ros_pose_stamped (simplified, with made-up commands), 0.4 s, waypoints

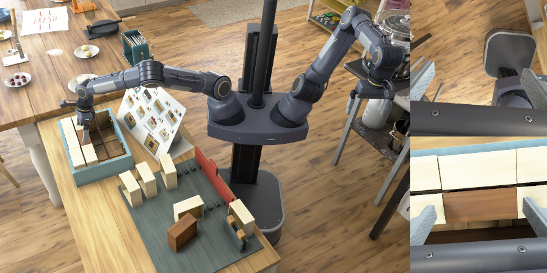R 201 -788 152, 12 -25 -96, -89 -46 1, 110. L 363 328 456, 0 0 -100, 0 -100 0, 110. Base. Camera 1408 -217 1314, -72 -1 -70, -4 100 2
right_pose: {position: {x: 0.2011, y: -0.7882, z: 0.1520}, orientation: {x: 0.846, y: -0.514, z: 0.117, w: 0.076}}
right_gripper: {position: 0.1100}
left_pose: {position: {x: 0.3630, y: 0.3282, z: 0.4557}, orientation: {x: -1.000, y: 0.000, z: 0.001, w: 0.000}}
left_gripper: {position: 0.1100}
base: {forward: 0.0000, left: 0.0000, turn_left: 0.000}

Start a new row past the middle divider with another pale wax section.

right_pose: {position: {x: 0.2818, y: -0.6590, z: 0.1680}, orientation: {x: 0.853, y: -0.509, z: 0.087, w: 0.069}}
right_gripper: {position: 0.1090}
left_pose: {position: {x: 0.3629, y: 0.3290, z: 0.4555}, orientation: {x: -1.000, y: 0.000, z: 0.001, w: 0.000}}
